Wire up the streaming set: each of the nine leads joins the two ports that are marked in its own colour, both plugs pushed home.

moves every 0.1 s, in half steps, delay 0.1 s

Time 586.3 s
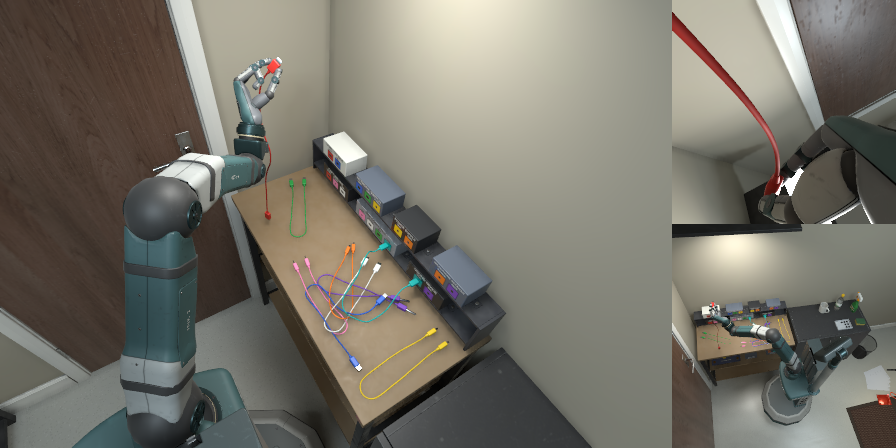C549 R466603456566449554427441534006t517531624i516560625m507545562e443598340

hold
hold
hold
hold
hold
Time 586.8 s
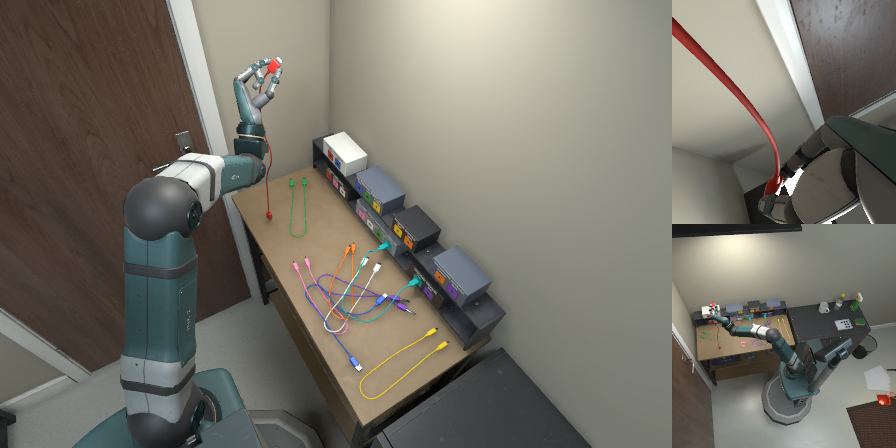C549 R466603456566449554427441534006t517531624i516560625m507545562e443598340

hold
hold
hold
hold
hold
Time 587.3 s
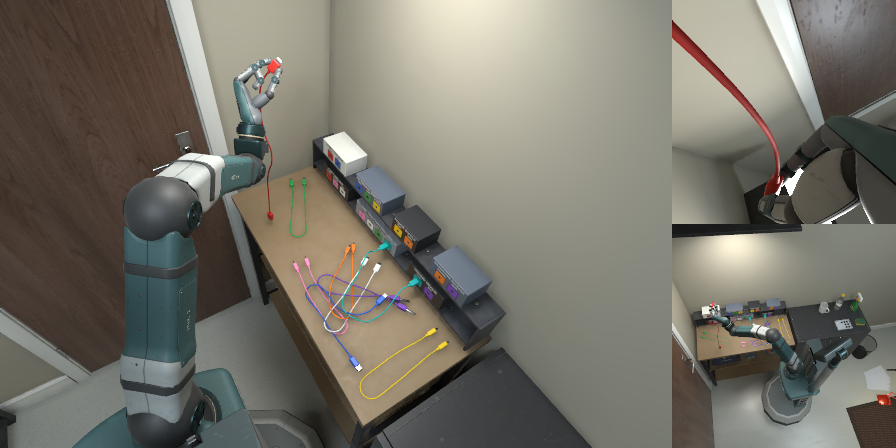C549 R466603456566449554427441534006t517531624i516560625m507545562e443598340

hold
hold
hold
hold
hold
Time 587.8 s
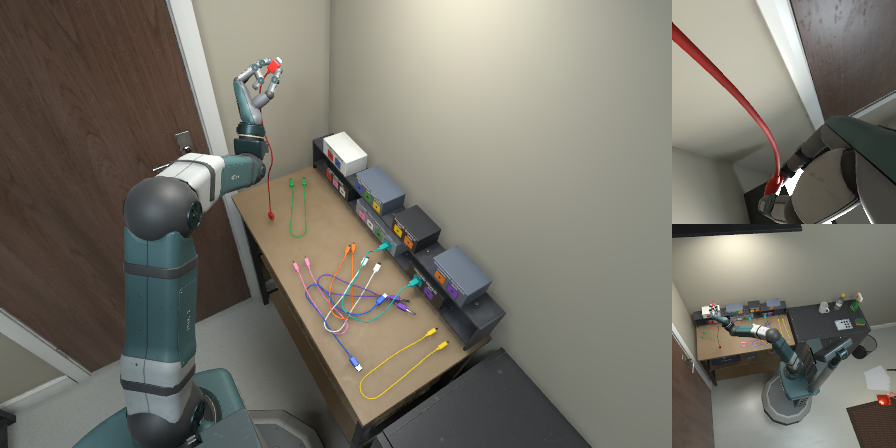C549 R466603456566449554427441534006t517531624i516560625m507545562e443598340

hold
hold
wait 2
R503528508491500502500
R505558516482500503500
R504582522475500503500
